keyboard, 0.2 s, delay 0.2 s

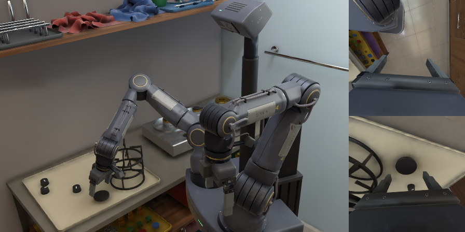R -359 922 1250, -29 94 17, -51 0 -86, 87. L 83 613 770, 0 100 0, 30 0 -95, 110. Base. Camera 1781, -2 44 90, 100 5 0

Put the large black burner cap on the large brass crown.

R> f1
